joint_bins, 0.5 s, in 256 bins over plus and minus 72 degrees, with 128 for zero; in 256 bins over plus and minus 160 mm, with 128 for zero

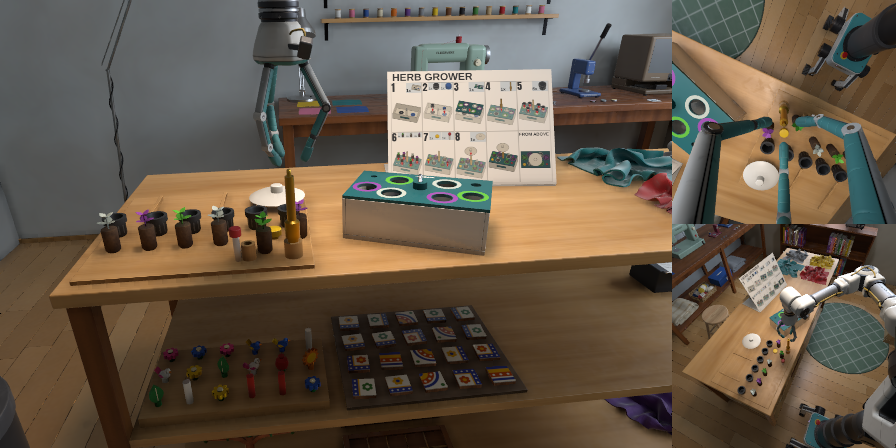R joints 63 67 -74 126 76 -89 -27, 458 -302 196, 0 0 -100, 10 100 0, 42, tips 0 -27 200, 23 14 199, -24 13 200. Torso joints 507. Base. Camera -301 -303 408, 91 -9 -41, -11 -99 -2

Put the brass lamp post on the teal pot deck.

120 126 124 123 118 136 127 60 128 128 128 128 128 128 128 128 128 128 128 128 128
